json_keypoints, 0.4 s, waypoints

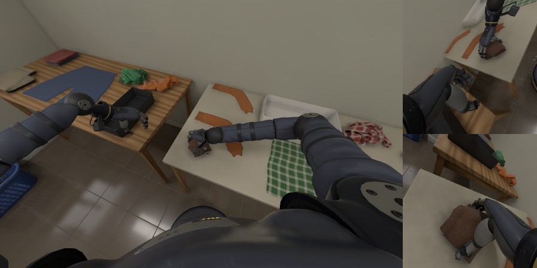R 495 -75 813, 0 0 -100, 84 54 0, 96, tips 15 -21 118, 21 116 118, 4 116 119, -12 116 117, -28 114 95. L 541 190 977, -1 0 -100, -39 92 0, 50, tips 15 -14 124, 21 -79 126, 4 -79 125, -13 -79 122, -28 -82 109. Base. Head -12 55. Camera 121 -15 1467, 56 -12 -82, -21 -98 0
{"right": {"points": [495.1, -74.9, 932.7, 446.8, -106.3, 812.6, 544.2, -43.4, 812.9], "thumb": [14.9, -20.5, 118.1], "index": [20.9, 115.7, 118.1], "middle": [4.1, 116.1, 119.3], "ring": [-12.0, 115.7, 116.7], "little": [-27.8, 113.6, 95.5]}, "left": {"points": [542.2, 190.8, 1096.6, 527.5, 222.7, 976.6, 555.1, 158.2, 976.6], "thumb": [15.3, -14.0, 124.3], "index": [21.2, -79.4, 125.7], "middle": [3.8, -79.1, 125.5], "ring": [-12.6, -79.5, 121.6], "little": [-28.0, -81.9, 109.5]}, "base": [0.0, 0.0, 0.000], "head": [-0.210, 0.961]}

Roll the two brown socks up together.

{"right": {"points": [494.3, -74.7, 934.6, 445.9, -106.1, 814.4, 543.4, -43.2, 814.7], "thumb": [14.8, -17.9, 120.4], "index": [20.8, 108.8, 123.1], "middle": [4.1, 109.4, 124.3], "ring": [-13.0, 109.7, 119.8], "little": [-27.9, 107.4, 100.2]}, "left": {"points": [542.1, 190.7, 1096.7, 527.4, 222.7, 976.7, 555.1, 158.0, 976.6], "thumb": [15.2, -14.0, 124.3], "index": [21.2, -79.6, 125.7], "middle": [3.8, -79.0, 125.4], "little": [-28.0, -82.1, 109.4]}, "base": [0.1, 0.0, 0.000]}
